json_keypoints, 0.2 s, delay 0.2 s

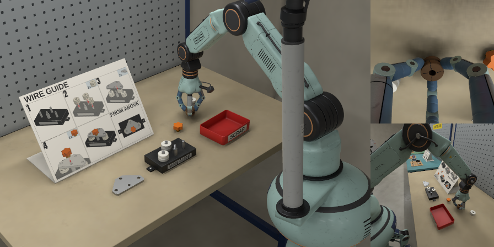R 555 -119 34, 0 0 -100, 36 93 0, 30, tips 0 -23 145, 20 11 145, -20 11 145. Base. Camera -558 1183 1046, 56 -64 -53, -76 -66 -1
{"arm": {"points": [554.3, -119.1, 154.1, 545.8, -142.3, 34.1, 563.8, -96.0, 34.2], "thumb": [0.0, -23.0, 145.4], "index": [19.8, 11.3, 145.4], "middle": [-19.7, 11.4, 145.3]}, "base": [0.0, 0.0, 0.000]}

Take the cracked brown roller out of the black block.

{"arm": {"points": [553.9, -118.8, 143.6, 548.3, -135.2, 23.6, 561.0, -102.7, 23.6], "thumb": [0.0, -13.4, 141.6], "index": [7.0, 4.2, 139.3], "middle": [-7.1, 4.2, 139.3]}}
